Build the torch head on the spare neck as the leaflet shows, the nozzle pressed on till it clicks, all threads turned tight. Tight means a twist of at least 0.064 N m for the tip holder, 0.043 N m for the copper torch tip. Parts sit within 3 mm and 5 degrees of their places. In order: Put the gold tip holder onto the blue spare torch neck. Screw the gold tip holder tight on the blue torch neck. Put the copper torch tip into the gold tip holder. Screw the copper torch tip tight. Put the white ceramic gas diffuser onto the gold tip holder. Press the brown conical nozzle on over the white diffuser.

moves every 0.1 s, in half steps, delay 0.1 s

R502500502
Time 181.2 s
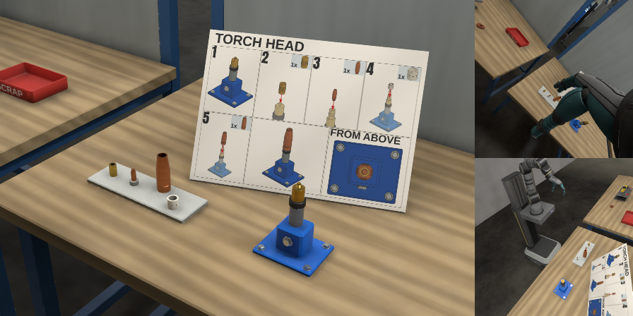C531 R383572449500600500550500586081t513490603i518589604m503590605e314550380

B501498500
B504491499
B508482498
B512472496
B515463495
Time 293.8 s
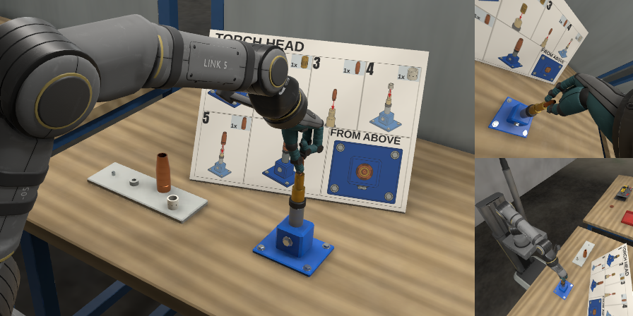C531 R526621451501600500577500564000t506534604i520546605m505537561e455555376

Rt507505499i498496499
Ri497496498
Rt507506498
Rt507506498i497495498
Ri497494498
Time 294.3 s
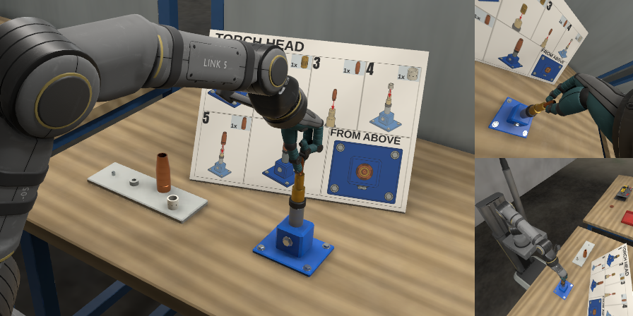C531 R526621451501600500577500564000t509532605i517547605m505537561e455555376

Rt506507498
R502500500
Rt503498500i499502500
Rt502496500i499505500
Rt500496499i500505499
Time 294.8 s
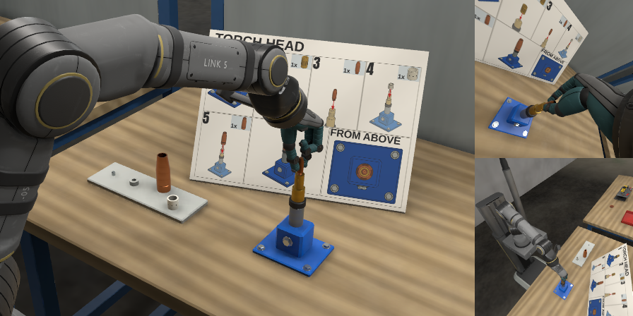C531 R526621451501600500577500564000t514531605i513549606m505537561e456555376

Rt496497499i503503499
Rt492500500i507500500
Rt490503500i509497500
Rt493505500i507495500
Rt498506500i503494500
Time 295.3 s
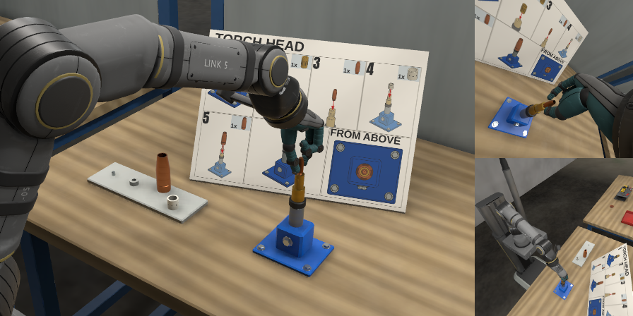C531 R526621451501600500577500564005t508528605i519552605m505537561e456555376

Rt504508499i498493499
Rt507509499i496492498
Rt507506499
Rt506505499i497496499
hold
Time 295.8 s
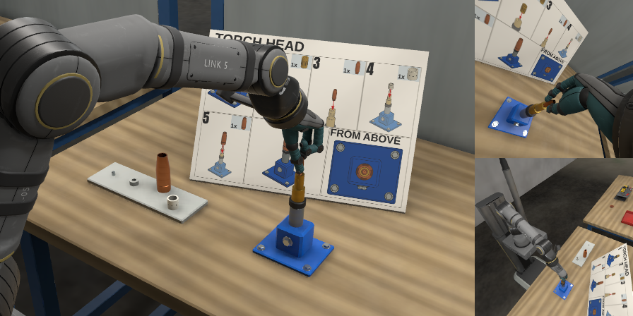C531 R526621451501600500577500564000t507533605i520546605m505537561e456555376

Rt506505498i497496498
Rt507506498
Ri497495498
Rt507507498i497495498
Rt507507497
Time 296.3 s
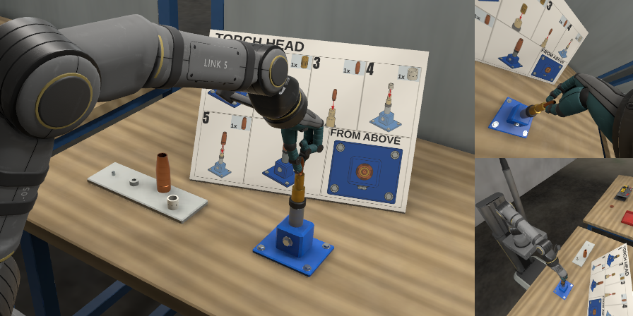C531 R526621451501600500577500564000t509532605i517547605m505537561e456555376

hold
Rt504500500i499501500
Rt502497500i499504500
Rt501496500i499505500
Rt498497500i501504500
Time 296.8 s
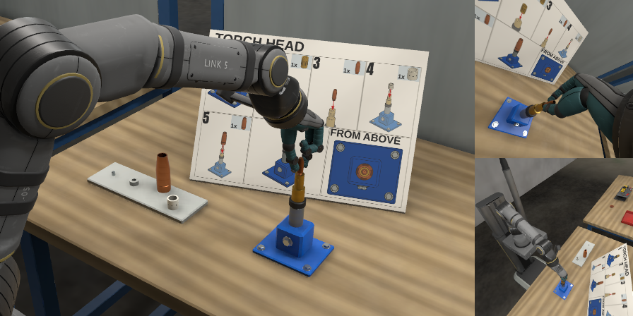C531 R526621451501600500577500564002t514530605i513550606m505537561e456555376

Rt494499500i506501500
Rt490502500i509498500
Rt491504500i509496500
Rt495505500i504495500
Rt502507499i499493499
